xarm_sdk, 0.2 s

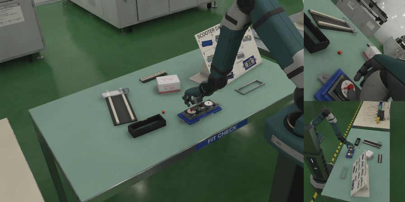R 93 -497 45, 0 -7 -100, 3 -100 7, 13, tips 18 27 106, 18 67 108, 6 43 74. Base. Camera 858 376 871, -45 -70 -56, -82 57 -7
arm.set_servo_cartesian([92.7, -497.2, 45.4, 176.1, -0.1, 1.9])
arm.set_gripper_position(111)
arm.move_thumb(17.7, 27.4, 106.0)
arm.move_index(17.6, 66.5, 107.7)
arm.move_middle(6.2, 43.3, 74.5)
base.move(0.0, 0.0, 0.0)

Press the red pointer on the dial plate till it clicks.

arm.set_servo_cartesian([89.7, -484.2, 47.3, 179.3, -0.1, 1.9])
arm.move_thumb(17.6, 27.4, 106.0)
arm.move_index(17.7, 66.4, 107.7)
arm.move_middle(6.3, 43.3, 74.7)
